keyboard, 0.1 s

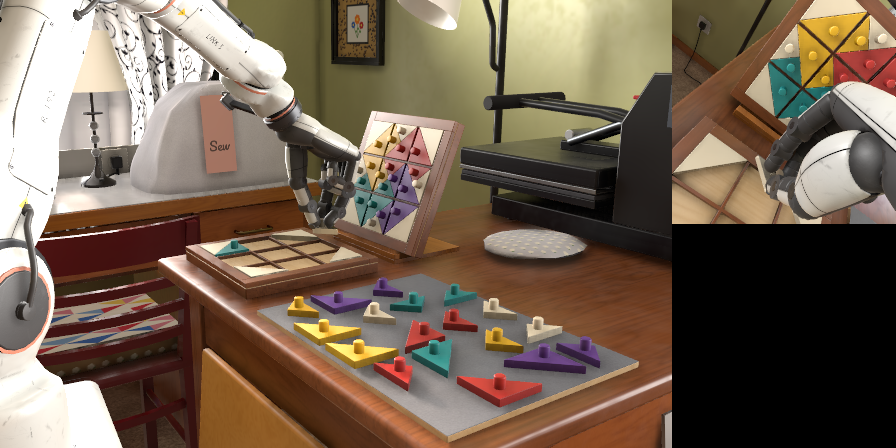R -30 292 1217, 2 100 1, 80 -2 60, 1, tips 21 55 176, 34 77 178, 9 78 177, -14 60 80, -31 60 73. Camera 371, 0 24 97, 100 0 0

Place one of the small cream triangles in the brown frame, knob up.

> f2 i1 x1
